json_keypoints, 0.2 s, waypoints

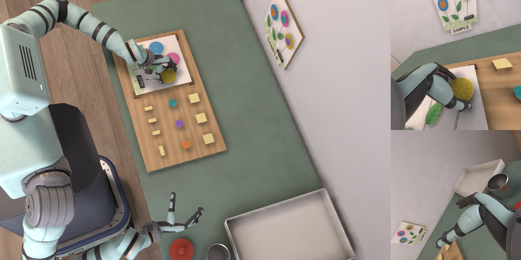R 370 -328 201, 73 68 5, 64 -67 -38, 81, tips 13 -10 103, 18 89 104, 3 90 105. L 518 178 38, 16 -43 -89, -94 -35 0, 39, tips 13 -3 105, 13 -72 105, 5 -37 60. Base. Camera 181 -541 1465, 22 31 -92, 92 -39 9
{"right": {"points": [282.3, -409.1, 195.5, 338.2, -294.4, 220.7, 402.6, -361.4, 182.2], "thumb": [12.6, -10.3, 103.3], "index": [17.8, 89.0, 104.3], "middle": [3.4, 89.6, 105.3]}, "left": {"points": [499.3, 228.9, 145.1, 490.5, 167.6, 38.2, 545.5, 187.9, 38.1], "thumb": [12.7, -3.4, 104.6], "index": [12.5, -72.3, 105.1], "middle": [5.3, -36.8, 59.8]}, "base": [0.0, 0.0, 0.000]}

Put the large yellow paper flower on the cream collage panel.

{"right": {"points": [282.2, -409.0, 195.4, 338.2, -294.3, 220.7, 402.6, -361.4, 182.3]}, "left": {"points": [499.6, 228.6, 147.1, 490.2, 167.0, 40.2, 546.7, 187.9, 40.2], "thumb": [12.7, -1.8, 104.5], "index": [12.5, -73.8, 105.1], "middle": [5.2, -36.8, 59.7]}, "base": [-0.1, 0.0, 0.000]}
